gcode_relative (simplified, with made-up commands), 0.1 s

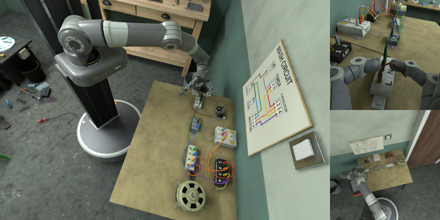R 523 412 59, 63 -74 -23, -75 -66 7, 15, tips 0 -21 158, 30 120 161, 0 18 160, -30 124 157. Base. Camera 706 -201 760, -31 45 -84, 71 70 11

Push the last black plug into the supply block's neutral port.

G91 G1 X-1.8 Y1.9 Z11.8 A0.3 B0.6 C0.0 S38.3
M100 (thumb) 0.0 -7.1 0.9
M100 (middle) 0.0 7.0 0.3
M100 (base) 0.0 0.0 -0.1
